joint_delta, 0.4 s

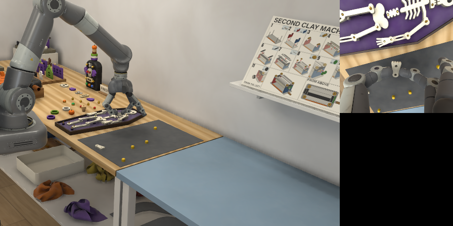R joints -21 18 -15 113 -9 57 -5, 539 69 83, 1 0 -100, 99 -12 1, 14, tips 0 -21 158, 30 111 167, 0 16 160, -30 111 167. Torso joints 646. Base. Camera -276 -1666 786, 50 80 -34, 86 -51 7

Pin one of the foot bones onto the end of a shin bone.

R460399580635469457329486t500502499i500500500m500498498r500500500 B500500500
